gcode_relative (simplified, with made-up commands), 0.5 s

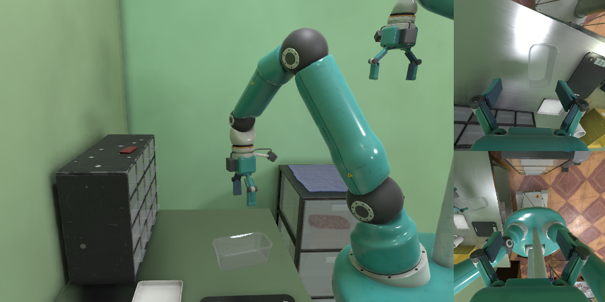R 302 35 508, 0 0 -100, 0 -100 0, 96. L 317 426 163, -11 -4 -99, -97 -22 12, 96. Camera -507 580 540, 96 -12 -26, -12 -99 2

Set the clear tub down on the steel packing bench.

M2
